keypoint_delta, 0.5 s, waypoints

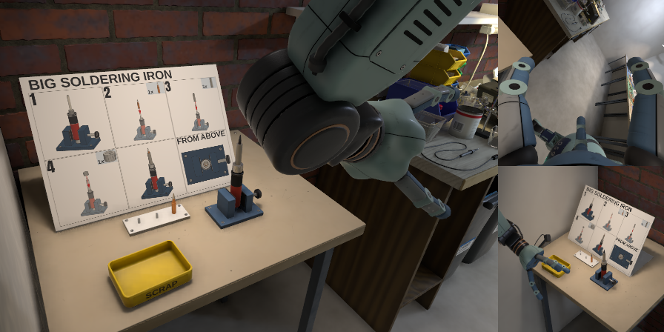R 225 193 411, 72 38 59, 70 -36 -62, 142, tips 0 -82 147, 71 41 147, -71 41 147. Base. Camera 491, 4 49 87, 100 -9 0

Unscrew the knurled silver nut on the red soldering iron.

R501500498500499501500499500 B546500500
